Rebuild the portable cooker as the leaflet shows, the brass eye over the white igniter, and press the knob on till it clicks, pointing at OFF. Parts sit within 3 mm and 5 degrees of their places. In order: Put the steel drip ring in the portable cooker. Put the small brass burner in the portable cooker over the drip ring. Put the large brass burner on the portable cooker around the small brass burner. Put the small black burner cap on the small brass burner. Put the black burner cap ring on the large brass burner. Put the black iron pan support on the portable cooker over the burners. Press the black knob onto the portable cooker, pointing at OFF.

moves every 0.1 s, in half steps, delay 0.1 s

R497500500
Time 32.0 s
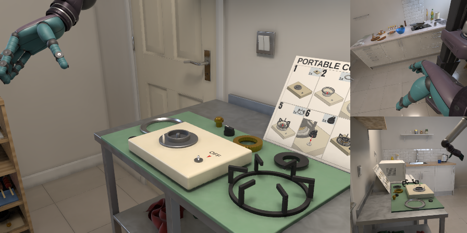C520 R425532413520569430403505477096t515488623i521606624m504606625r487607622l472604602e384432447

B502497500
B507489500
B513478500
B520467500
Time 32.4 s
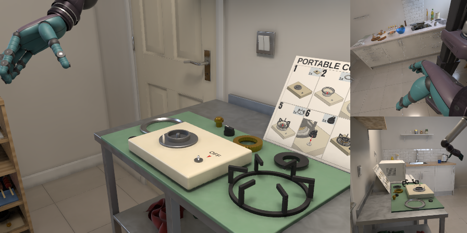C520 R427532412520568430403505477096t515488623i521606624m504606625r487607622l472604602e386432446

R506502492 B525458500
B529452501
B531448501
B532447500
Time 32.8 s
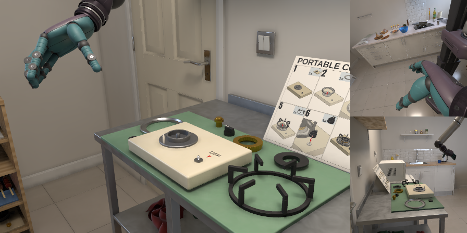C520 R447532400520569430403505477096t515488623i521606624m504606625r487607622l472604602e404432435

B532447500
B530450501
B527455501
B522463500
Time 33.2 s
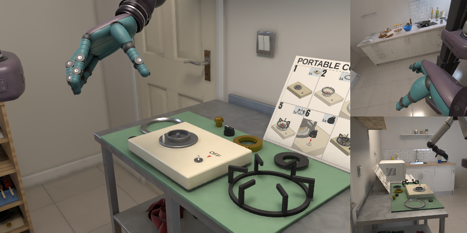C520 R471532386520569430403505477096t515488623i521606624m504606625r487607622l472604602e427432422

B517472500
B510482500
hold
hold
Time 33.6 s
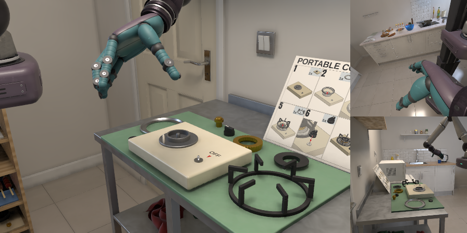C520 R482532379520569430403505477096t515488623i521606624m504606625r487607622l472604602e440432414

hold
hold
hold
hold
